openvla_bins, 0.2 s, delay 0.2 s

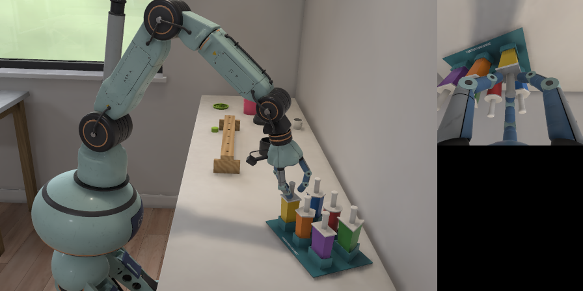R 202 121 1156, 25 89 38, 47 -45 76, 29, tips 0 -23 146, 19 11 146, -19 11 146. Base. Camera 673, 3 -93 -38

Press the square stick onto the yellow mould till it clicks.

128 112 122 128 128 128 84 128 119 128 136 132 128 120 133 128 128 128 128
